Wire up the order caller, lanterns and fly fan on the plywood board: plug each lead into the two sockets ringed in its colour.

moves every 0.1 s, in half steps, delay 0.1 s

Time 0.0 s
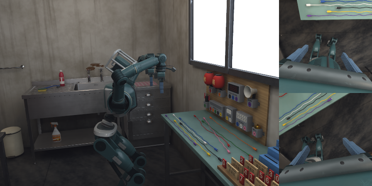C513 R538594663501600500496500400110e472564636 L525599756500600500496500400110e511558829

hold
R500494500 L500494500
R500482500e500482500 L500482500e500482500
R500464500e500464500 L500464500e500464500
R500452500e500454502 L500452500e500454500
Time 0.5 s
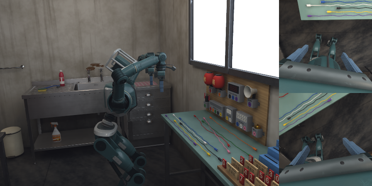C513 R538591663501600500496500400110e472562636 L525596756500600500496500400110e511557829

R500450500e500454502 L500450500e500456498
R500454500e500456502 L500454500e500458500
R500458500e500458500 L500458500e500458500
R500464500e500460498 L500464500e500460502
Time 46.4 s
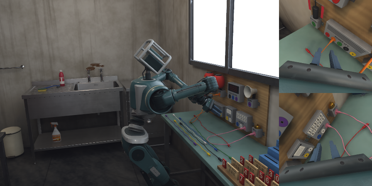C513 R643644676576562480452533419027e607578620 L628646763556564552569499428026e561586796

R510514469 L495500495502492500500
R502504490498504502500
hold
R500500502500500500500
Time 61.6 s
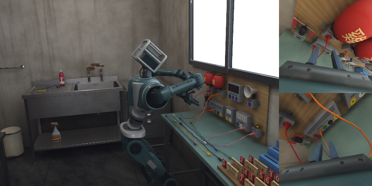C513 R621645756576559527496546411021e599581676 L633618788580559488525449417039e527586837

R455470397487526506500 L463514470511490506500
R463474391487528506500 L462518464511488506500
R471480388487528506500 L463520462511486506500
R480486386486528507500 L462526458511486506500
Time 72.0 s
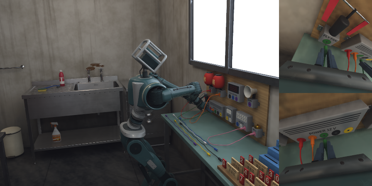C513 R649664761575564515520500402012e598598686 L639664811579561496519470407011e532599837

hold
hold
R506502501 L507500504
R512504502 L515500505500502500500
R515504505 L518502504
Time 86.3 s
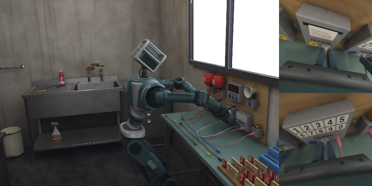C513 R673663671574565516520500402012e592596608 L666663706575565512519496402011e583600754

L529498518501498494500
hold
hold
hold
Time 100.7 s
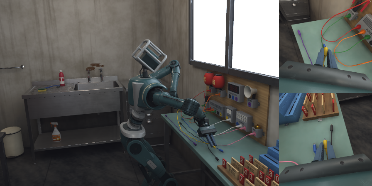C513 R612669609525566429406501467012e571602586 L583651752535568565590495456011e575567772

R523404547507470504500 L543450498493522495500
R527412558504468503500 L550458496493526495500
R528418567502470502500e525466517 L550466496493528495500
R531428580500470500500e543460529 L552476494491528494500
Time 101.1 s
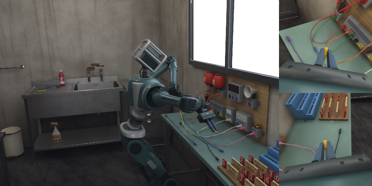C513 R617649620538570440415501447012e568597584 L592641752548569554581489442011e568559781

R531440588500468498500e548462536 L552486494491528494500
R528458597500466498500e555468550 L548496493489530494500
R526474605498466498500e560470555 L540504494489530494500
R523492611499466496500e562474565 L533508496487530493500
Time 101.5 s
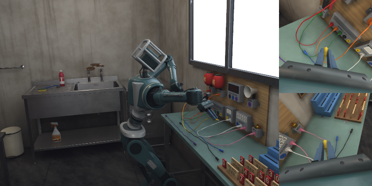C513 R623637640552570451431501428012e578589592 L603638750561570537566481427011e564558791

R519506612501466494500 L527514495487530495500
R517518609503466495500 L524516494487530493500
R519526608503466495500 L524518494485528493500
R522534606505466497500 L526522491483528493500
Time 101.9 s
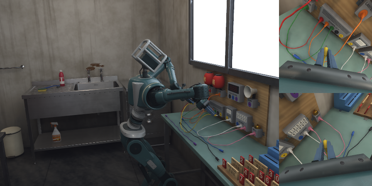C513 R627639664566567466451504413012e591585607 L609641749571569516547471416011e561561801

R526538605505466497500 L533524490483526493500
R530540604505464497500 L539528487483526493500e490556551
R537542601503464496500 L548528485483526493500e491576555
R544542596503464496500 L560532485483522493500e497584544
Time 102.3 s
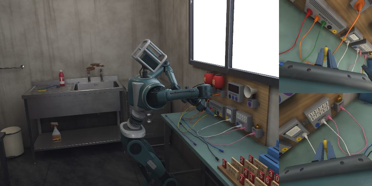C513 R632647686573566486475507404012e599589621 L617647747575566493528459413011e558571812

R551542590505464497500 L573536484485518493500e507584526
R560544579505466497500 L583540482487510491500e522580500
R566542570504468499500 L593540482490504490500
R566538558504468499500 L600542481494498491500
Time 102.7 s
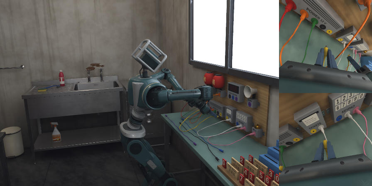C513 R644657706576565506500510401012e603594631 L633655744577560479516449415011e560588817

R564534545504472499500 L595540484496494491500
R553528531504478499500 L578534485497492493500
R539516518502486498500 L557524489499492496500
R521508506 L530510494
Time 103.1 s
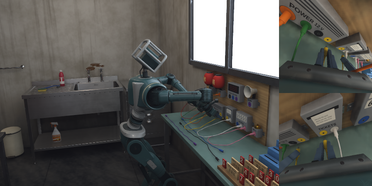C513 R656663715574564522518513402012e604598635 L651663741581555480516446417011e568599809

R508502502500498500500 L509502498
hold
R500498498
hold
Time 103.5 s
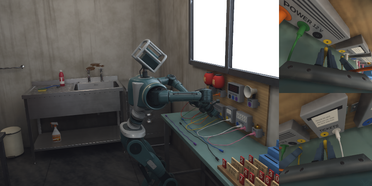C513 R657664716573564524520513403012e604599635 L654664741582555481517446417011e570601807

hold
R508500500 L510500500
R514500501 L518500502500500498500
R516500503 L520500502
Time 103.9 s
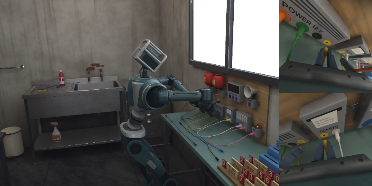C513 R658664715574564523520513403012e604599635 L654664741582555481517446417011e570601806

R516500503 L516498503
R516500503 L515498505
R518498502 L517498507
R520498502500500498500 L521498508500498498500
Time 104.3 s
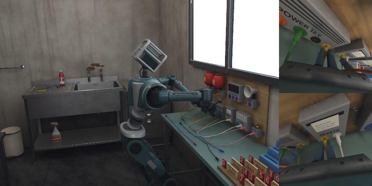C513 R662664716573564524520513403012e605599636 L658664742582554481516446417011e571601805

R525498499501502496500e501496506 L524498511e508494491
R527496499 L528496512
R529496500 L526496513501496496500
R529496500501502494500 L526496513
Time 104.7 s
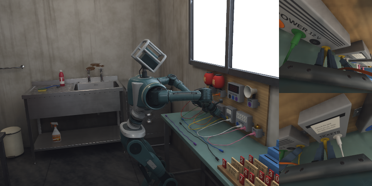C513 R663664716573564524520513403012e605599637 L660664742582555481517446417011e572600803

hold
hold
R519496498 L520496512
R516494499501502496500 L516496509501498496500
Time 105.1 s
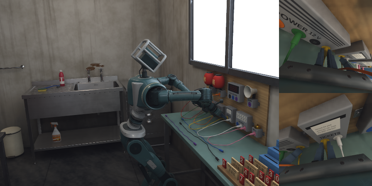C513 R664664717573564524520513403012e605599638 L660664742582554481517446417011e572600803

R515498499 L515498507
R510500500 L511500504
R504500499498500498500 L504500501500498498500
R496500499498500500500 L496500499500500500500
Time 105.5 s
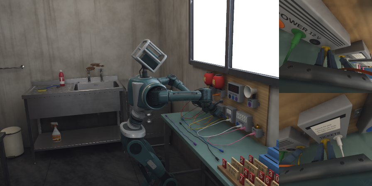C513 R664664717574563524520513403012e605599638 L660664742582554481516446417011e572601804

R494500499500500502500 L495500497
hold
hold
R496500499500500500512 L498500498500500502512
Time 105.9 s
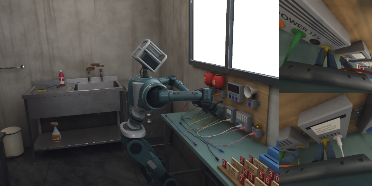C513 R664664717573564524520513403012e605599637 L660664742582554481516446417011e572601804

R498500500
L498500500
R498498500 L498500502
R484488497 L485490505
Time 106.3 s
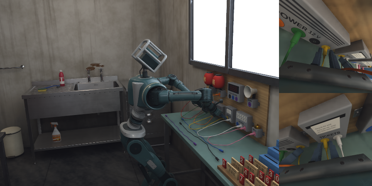C513 R664664716573564524520513403024e605599637 L660664742582554481517446417023e572601804

R469474490500502500500 L465476511
R453464478498508500500 L449460533498502502500
R441462468496516501503 L438452553495502505508
R434462454496524501500 L427450559497496505500
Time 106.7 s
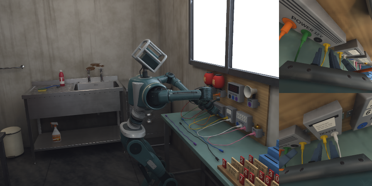C513 R656658713574564520516512402024e604596634 L651658746581555480517445418023e568597810

R433466438496528499500 L417454547501490506500e443454552
R432476419494532501500 L409464525507482507500e464456526
R438484410494534501500 L408478500513474509500
R446492404494534501500 L412492482516470509500
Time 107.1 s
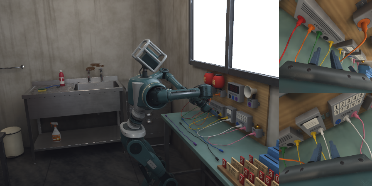C513 R641652699576565502495509400027e602591628 L633649754580559489527448419031e556588821

R456498402494532501500 L420500472516468509500
R464502403493530503500 L429506469518466510500
R469506402495532503500e478496455 L434510471518466510500e565490411
R473508399495532503500 L440514474518466512500e560494406
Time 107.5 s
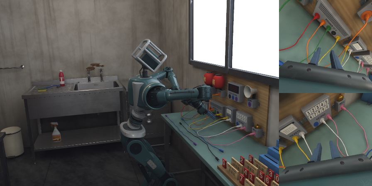C513 R632651679574565482473505404027e598590619 L616649748575564515549460422031e565584811

R476508395494532501500 L445516479516466511500e552508412
R478510396494532501500 L451520482516466513500e543512417
R478512396496532501500 L454524485514466513500e534496411
R478514394498532502500 L458526486514466513500e526484411
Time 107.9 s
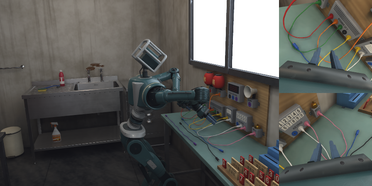C513 R627653656566565463451501413027e592591608 L605653744562567540570474434031e576585792

R478514394498530502500 L462524486514468513500e518480412
R476518395498530502500 L464526487511466515500e511484414
R475522399498530500500 L466528487511466515500e507490422
R480530408498528500500 L471530490511466515500e508512438
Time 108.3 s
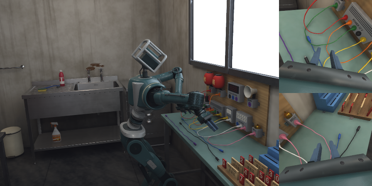C513 R622657633556565448432499426027e581594594 L597658741543568560587487452031e580582773

R485536420498526498500 L478532496512468513500
R493540442500522498500 L489530502512474511500
R499536463500516498500 L497524505509482508500
R501520484500510500500
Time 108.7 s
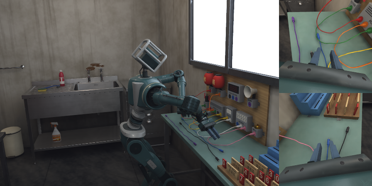C513 R620664618546564439420500440027e572598587 L593665740523565573596498471031e582586763

R501506496 L500504502502498500500
R500500500500500500500
R500500500
R500504500
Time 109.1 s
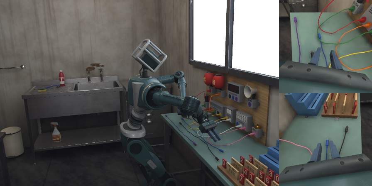C513 R620666616544564438419500442027e572599587 L593666741521564574596500473031e582588762

R506528491500504500500
R512552480500508500500
R515558476
R512550482500502500500
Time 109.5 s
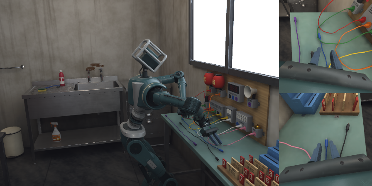C513 R622674614542564436417500445027e574600588 L593666741521564574596500473031e582588762

R509534487
R505522493
R503510496
hold
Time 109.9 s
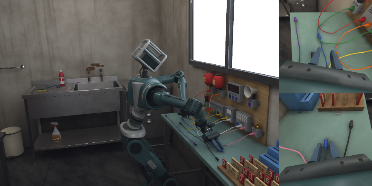C513 R623680611542564436416500445027e576603590 L593666741521564574596500473031e582588762

hold
R500504498502500500474
hold
hold
hold
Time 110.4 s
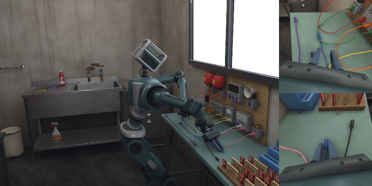C513 R624680611543564436417501445019e576603590 L593666741521564574596500473031e582588762

hold
hold
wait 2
R496494487500504502500
R497486475500508502500
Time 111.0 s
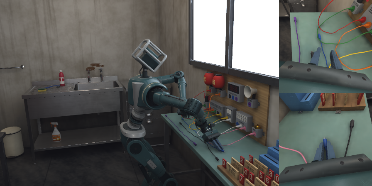C513 R624680611542564436416501445012e575603589 L593666741521564574596500473031e582588762

R500482461500514500500
R500484449500518500500
R500488439500520500500
R498492436498520500500
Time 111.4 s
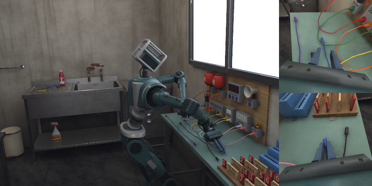C513 R623677602535565432411500455012e571602586 L593666741521564574596500473031e582588762

R497496442498518500500
R500498451500516500500e476508489
R500500471e482510490
hold
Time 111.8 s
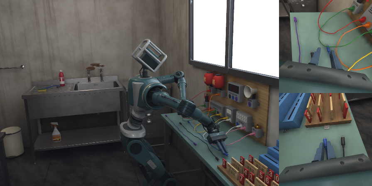C513 R623676590526564428406500467012e565602583 L593666741521564574596500473031e582588762

hold
hold
L513514509500508500500
L526528515500516502500
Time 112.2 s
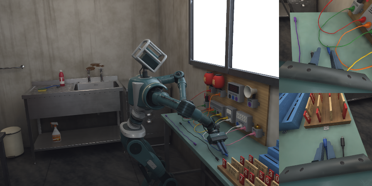C513 R623676590526564428406500466012e564603582 L593666741521564574596499473031e582588762

L529534518500520502500
L527534516498518500500
L521540516498512500500
L513542519
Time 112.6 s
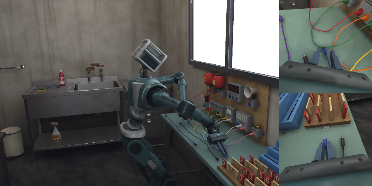C513 R623676590526564428406500466012e564603582 L599673744530565570592500460031e583590764

L507534516
L504522509
R500500498
hold
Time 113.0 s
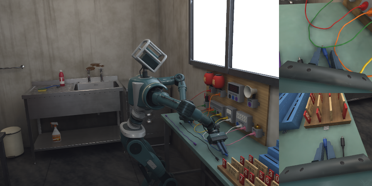C513 R623676590526564428406500466012e564603582 L601680747531565570591500459031e583594765

L500502500500500500468
hold
hold
hold
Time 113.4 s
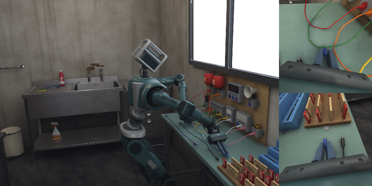C513 R623676590526564428406500466012e564603582 L601680747531564570591500459014e583595765

hold
hold
hold
hold
R492492498500502500500 L484490497
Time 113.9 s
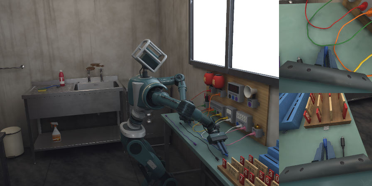C513 R623676590526564428406500466012e564603582 L601680747532564570591499459011e583595765

R484486497500506500500 L467474491
R472474496500508500500 L444456483
R466464497500510500500 L429444476
R474448507500504500500 L441428468502506500500
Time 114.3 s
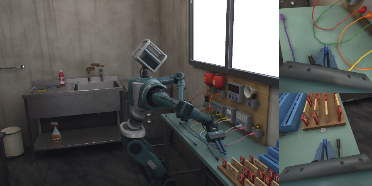C513 R619672589523565427404500470012e562603581 L592673744531565569591500459011e583592764

R490436518498496500500 L467416463500514500500e486432477
R513430535498488500500 L495410464498518500500e477412481
R535428552500482500500 L518406471496520499500e468402496
R553434563500476502500 L533410478496522501500e463406511
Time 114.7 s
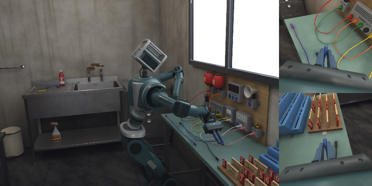C513 R618660593525564428405500467012e558601579 L586657737538565566587499451011e580578760

R562442569500472500500 L540416483494522501500e466426528
R565448574502468500500 L546420483492522500500e471446541
R564452578502466498500 L551420480492524498500
R560460579502466498500 L554424476494526499500
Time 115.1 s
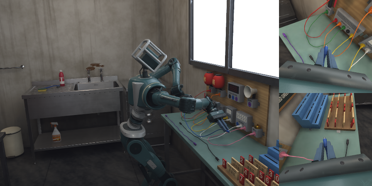C513 R632645610541565436416500446012e567597584 L595636733548569554577496436011e573561766

R557468583502464498500 L556428472495526497500
R553476582502462498500 L559436469495524497500
R548484579505462497500e526486522 L560444467495524497500
R542494576505464497500e523488519 L560450465497526495500
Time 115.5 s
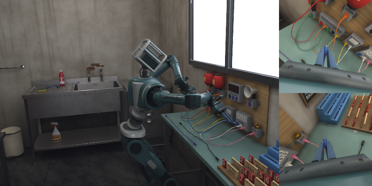C513 R643639628557565450433502426012e575594590 L608621726558570541564492423011e568556773

R538502575505464497500e522492521 L562456463497526495500
R534512574506464499500 L565464460497526495500
R532518576506464499500 L567468458497524495500e512516500
R530528575506464499500 L570474457495524493500
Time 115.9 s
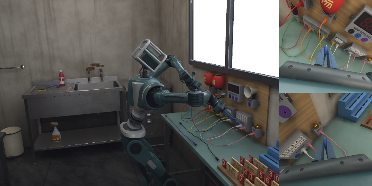C513 R651640644569566470455506411012e580592594 L621612718567569528548489413011e568555774

R526536576506462499500 L574482456495526493500
R524542574509462498500 L576490454495526495500
R520548573509464498500 L576500454495524495500
R518556573508464500500 L574514456495522495500
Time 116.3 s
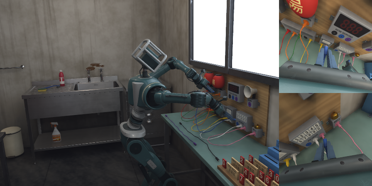C513 R657648660575566493481512403012e584594598 L637609709573567513531485406011e571560772

R516560573508464502500 L574526458495520495500
R519558567506464499500 L573536461497514495500
R522554562506464499500 L572542465497510495500
R526538542505472497500e515510517 L564534476501502496500
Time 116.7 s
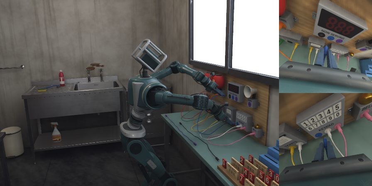C513 R661660676574565516507516402012e589600602 L654614701576565502519481403011e576568766

R526518524501482496500 L551522490503496496500
R515504509501490496500 L527510495502496498500
hold
R500500498
